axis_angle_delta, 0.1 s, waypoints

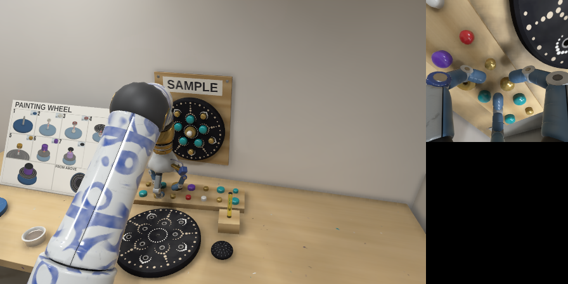R 574 170 836, -1 0 -100, -66 75 1, 40, tips 0 -27 132, 25 14 132, -23 16 132. Base. Camera -43 -263 1377, 82 36 -44, 41 -91 1

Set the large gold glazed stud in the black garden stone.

position: 0.1 0.0 0.3; rotation: -0.40 -0.50 0.77 0.5; thumb: 0.0 -0.1 0.0; index: 0.0 -0.1 0.1; middle: -0.1 -0.2 0.0
base: 0.0 -0.1 0.0
